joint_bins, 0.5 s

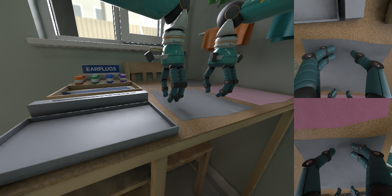R joints 83 103 -58 115 -81 79 39, 440 -393 27, -1 1 -100, -100 6 1, 38, tips 0 -28 146, 12 27 147, -12 27 147. L joints 128 6 -82 61 -82 86 79, 450 -201 27, -2 0 -100, 100 -6 -2, 37, tips 0 28 145, 12 -27 146, -12 -26 146. Torso joints 340. Base. Head -19 19. Camera 178 -30 123, 90 -31 -32, -32 -95 0

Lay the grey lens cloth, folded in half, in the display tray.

124 126 126 127 124 123 128 77 128 128 128 128 128 128 128 128 128 125 126 126 126 126 125 127 75 128 128 128 128 128 128 128 128 128 128 128 128 128 128 128
